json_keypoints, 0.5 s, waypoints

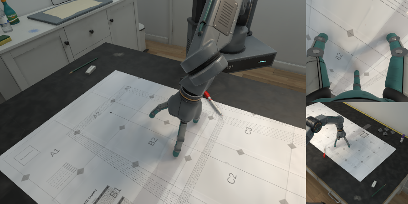R 516 -434 924, -17 -18 -97, 68 69 -25, 142, tips 0 -82 147, 72 42 146, -73 41 146. Camera 910 -577 1400, -74 15 -66, 23 97 -4
{"arm": {"points": [536.3, -412.9, 1040.7, 460.8, -490.4, 944.5, 570.3, -377.8, 904.4], "thumb": [0.0, -82.1, 146.6], "index": [71.9, 41.6, 146.0], "middle": [-72.5, 41.1, 146.2]}}

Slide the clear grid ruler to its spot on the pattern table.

{"arm": {"points": [435.5, -446.0, 1038.3, 361.8, -521.2, 942.2, 465.4, -414.7, 902.5], "thumb": [0.0, -81.8, 146.7], "index": [69.5, 39.9, 147.5], "middle": [-67.6, 38.8, 148.0]}}
